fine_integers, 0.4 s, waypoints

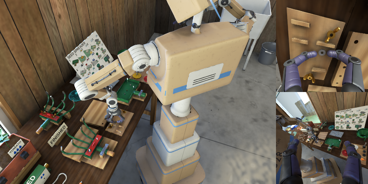R 339 -124 1351, 7 91 -40, 86 -26 -44, 126, tips 0 -74 146, 0 74 147. L 156 397 826, 0 0 -100, 51 86 0, 25, tips 0 21 130, 0 -21 130. Base. Camera -685 579 1955, 65 -27 -71, -39 -92 -1
33864,-12425,135105,-18128,-9864,-7335,12610,0,-7440,14611,0,7365,14673,15630,39668,82596,-8252,-30284,33,2483,0,2086,12971,0,-2057,13016,0,0,0

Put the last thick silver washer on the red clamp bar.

33898,-12390,135100,-18130,-9872,-7341,12610,0,-7436,14613,0,7361,14675,15560,39643,82561,-8117,-30310,40,1371,0,1522,13048,0,-1359,13102,-2,-6,0
